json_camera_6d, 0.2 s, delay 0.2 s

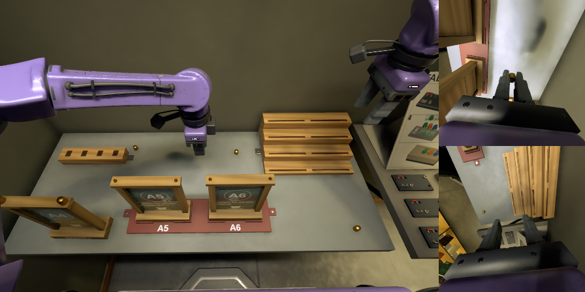R 339 -81 491, 0 58 81, -1 -81 58, 46. L -55 6 602, 0 57 82, -1 -82 57, 15. Head -1 54. Camera 655, 0 -58 -81
{"right": {"position": [0.339, -0.081, 0.491], "rotation": [-1.000, 0.011, -0.005, -0.012, -0.813, 0.582], "gripper": 0.046}, "left": {"position": [-0.055, 0.006, 0.602], "rotation": [-1.000, 0.011, -0.002, -0.010, -0.819, 0.573], "gripper": 0.015}, "head": [-0.016, 0.951]}

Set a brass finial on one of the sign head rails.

{"right": {"position": [0.339, -0.081, 0.491], "rotation": [-1.000, 0.012, -0.004, -0.012, -0.814, 0.581], "gripper": 0.046}, "left": {"position": [-0.074, 0.026, 0.485], "rotation": [-1.000, 0.007, -0.005, -0.009, -0.812, 0.583], "gripper": 0.000}, "head": [-0.016, 0.951]}
